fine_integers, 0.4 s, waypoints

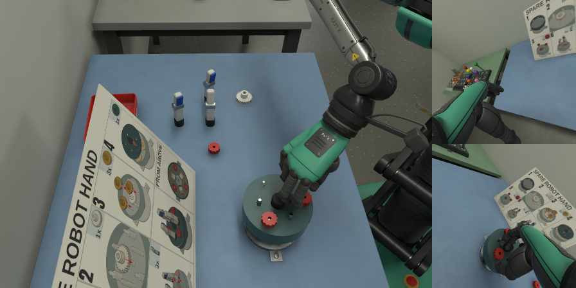R 494 -140 118, -1 0 -100, 100 -8 -1, 32, tips 15 23 124, 24 70 125, 6 70 125, -10 40 66, -21 40 59. L 542 178 242, 0 0 -100, -100 0 0, 96, tips 15 12 123, 21 -106 124, 4 -106 125, -12 -107 122, -28 -104 102. Base. Camera 849 8 686, -42 -46 -78, -75 66 2
49378,-13976,11837,-23011,-21273,39,3157,1493,2344,12424,2427,7029,12530,637,6973,12490,-983,4027,6579,-2110,3973,5887,54221,17759,24181,-22222,22204,11,9600,1513,1200,12309,2107,-10567,12423,402,-10621,12530,-1249,-10690,12154,-2810,-10440,10220,0,0,0

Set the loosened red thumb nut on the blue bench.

49404,-13856,11274,-30121,-9053,9,2675,1493,2694,12424,2327,6679,12530,637,6673,12490,-986,4019,6512,-2124,3876,5977,54239,17778,24158,-22227,22208,-4,9600,1513,1201,12309,2107,-10567,12423,402,-10621,12529,-1249,-10690,12154,-2810,-10440,10220,-4,1,1
